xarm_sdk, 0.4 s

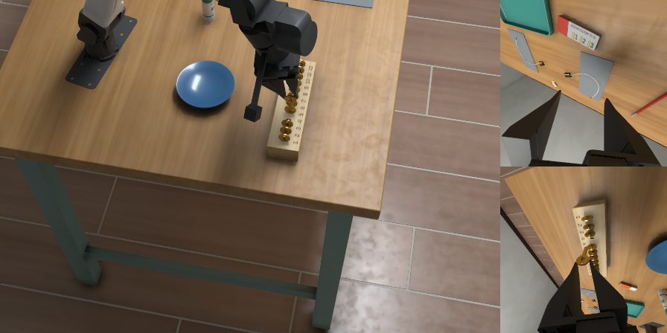R 488 -340 118, 25 28 -93, -93 -20 -31, 21. L 333 342 112, 43 -34 -84, -6 91 -40, 75. Camera 769 -1142 1292, -21 46 -86, 92 39 -2
right.set_servo_cartesian([487.7, -340.1, 118.1, -161.6, 12.2, -74.0])
right.set_gripper_position(234)
left.set_servo_cartesian([333.0, 342.1, 112.2, -154.3, 21.6, -166.1])
left.set_gripper_position(850)

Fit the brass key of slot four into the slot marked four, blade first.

right.set_servo_cartesian([487.7, -340.8, 103.9, -163.9, 11.8, -74.2])
right.set_gripper_position(224)
left.set_servo_cartesian([333.0, 342.0, 112.2, -154.3, 21.6, -166.1])
